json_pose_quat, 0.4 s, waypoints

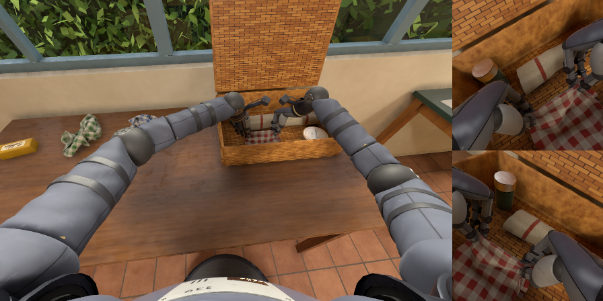R 650 -208 59, -26 22 -94, 95 25 -20, 0, tips 14 38 124, 21 51 126, 4 53 125, -12 47 121, -27 69 109. L 637 -94 60, -20 -29 -94, -98 2 20, 0, tips 14 -37 125, 21 -51 126, 4 -54 125, -12 -47 121, -27 -49 109. Base. Head 0 52. Camera 125 0 594, 62 0 -79, 0 -100 0
{"right": {"position": [0.650, -0.208, 0.059], "rotation": [0.173, -0.613, -0.771, -0.007], "gripper": 0.000, "thumb": [0.014, 0.038, 0.124], "index": [0.021, 0.051, 0.126], "middle": [0.004, 0.053, 0.125], "ring": [-0.012, 0.047, 0.121], "little": [-0.027, 0.069, 0.109]}, "left": {"position": [0.637, -0.094, 0.060], "rotation": [0.175, 0.698, -0.694, 0.031], "gripper": 0.000, "thumb": [0.014, -0.037, 0.125], "index": [0.021, -0.051, 0.126], "middle": [0.004, -0.054, 0.125], "ring": [-0.012, -0.047, 0.121], "little": [-0.027, -0.049, 0.109]}, "base": [0.000, 0.000, 0.000], "head": [0.001, 0.907]}

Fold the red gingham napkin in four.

{"right": {"position": [0.668, -0.205, 0.040], "rotation": [0.185, -0.615, -0.767, 0.005], "thumb": [0.017, 0.055, 0.118], "index": [0.020, 0.038, 0.120], "middle": [0.004, 0.049, 0.123]}, "left": {"position": [0.656, -0.091, 0.040], "rotation": [0.188, 0.697, -0.691, 0.017], "thumb": [0.016, -0.049, 0.122], "index": [0.020, -0.043, 0.123], "middle": [0.004, -0.052, 0.124]}, "base": [0.000, 0.000, -0.001]}
